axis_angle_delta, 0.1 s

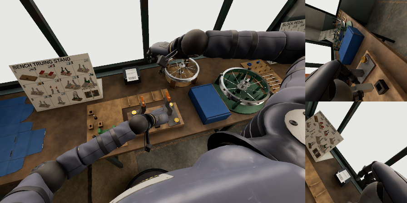R 501 -241 378, 21 6 -98, 94 25 21, 35, tips 15 12 125, 15 81 125, 6 43 74, -10 40 66, -21 39 60. L 378 -199 128, 48 -12 -87, 22 98 -1, 3, tips 16 -34 124, 17 -58 126, 7 -45 62, -10 -43 56, -22 -42 51. Base. Head -27 57. Camera 113 -33 774, 49 -25 -84, -45 -89 0

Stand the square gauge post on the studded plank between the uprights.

right position: 0.0 0.1 0.0; gripper: 3.5; thumb: 0.0 0.0 -0.1; index: 0.0 0.0 0.0; middle: 0.0 0.0 -0.1; ring: 0.0 0.0 0.0; little: 0.0 0.0 0.0
left position: 0.0 0.0 -0.6; rotation: 0.24 -0.77 -0.59 0.9; gripper: 0.0; thumb: 0.4 -2.8 -1.2; index: 0.4 2.8 -1.4; middle: 0.0 0.0 0.0; ring: 0.0 0.0 0.0; little: 0.1 0.0 0.0
base: 0.0 0.0 0.0
head: 0.1 0.0
